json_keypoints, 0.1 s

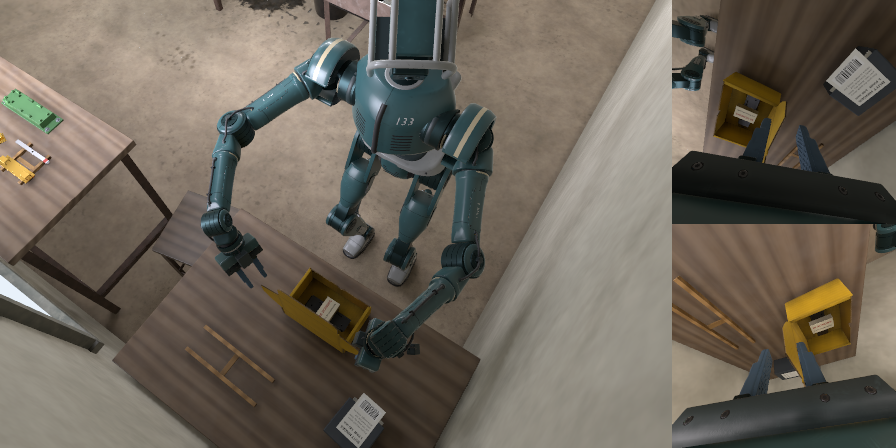R 618 -82 1001, 13 51 -85, -97 25 0, 36. L 619 264 1026, 6 -24 -97, 97 24 0, 36. Base. Camera 830 361 2227, -34 -26 -90, -56 83 -2
{"right": {"points": [601.9, -143.5, 1102.7, 644.8, -89.2, 1000.8, 590.9, -75.5, 1000.6]}, "left": {"points": [612.5, 292.7, 1141.9, 646.2, 270.9, 1025.4, 592.0, 257.2, 1025.7]}, "base": [0.0, 0.0, 0.000]}

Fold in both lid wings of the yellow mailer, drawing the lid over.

{"right": {"points": [603.7, -137.7, 1092.7, 646.7, -83.4, 990.8, 592.7, -69.7, 990.6]}, "left": {"points": [612.7, 289.1, 1129.9, 646.6, 267.3, 1013.4, 592.4, 253.6, 1013.6]}}
